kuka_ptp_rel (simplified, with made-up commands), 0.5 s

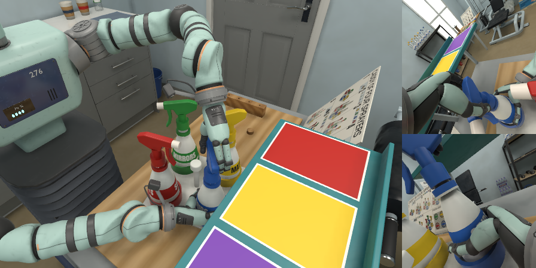R joints 56 16 -53 66 29 -9 104, 607 122 68, 6 97 -25, 100 -6 1, 64, tips 22 3 104, 21 82 105, 6 79 105. L joints 98 57 -76 86 107 -66 37, 609 116 233, 1 0 -100, -82 57 0, 50, tips 29 -9 104, 14 -75 105, 4 -70 105. Torso joints 229. Base. Camera 792 -189 607, -44 61 -66, 82 57 -2

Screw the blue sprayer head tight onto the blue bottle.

R: PTP_REL {A1 -0.21, A2 0.59, A3 0.95, A4 2.08, A5 -0.51, A6 -1.90, A7 1.06}
R: GRIP(51.3)
R: SET_thumb({thumb_x 3.9, thumb_y -28.1, thumb_z 5.0})
R: SET_index({index_x 1.6, index_y 14.4, index_z -1.2})
R: SET_middle({middle_x 0.6, middle_y 11.9, middle_z 1.3})
L: PTP_REL {A1 8.17, A2 -0.59, A3 -9.46, A4 6.76, A5 -12.50, A6 -7.16, A7 42.63}
L: GRIP(52.8)
L: SET_thumb({thumb_x 4.1, thumb_y 4.7, thumb_z 0.9})
L: SET_index({index_x -1.5, index_y -3.9, index_z 0.1})
L: SET_middle({middle_x -0.1, middle_y -3.8, middle_z 1.0})
